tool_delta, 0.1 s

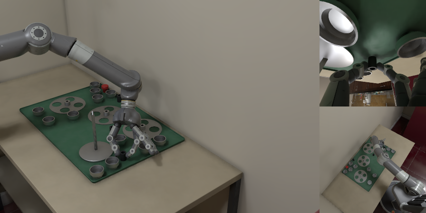R -143 960 1336, -10 83 -55, 97 -5 -24, 21, tips 0 -24 176, 30 125 157, 0 20 179, -30 125 157. Base. Camera 999, 0 49 87, 100 0 0

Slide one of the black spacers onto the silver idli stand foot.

R496500494500500500483t500512495i500493506m500481491r500494506 B500500500
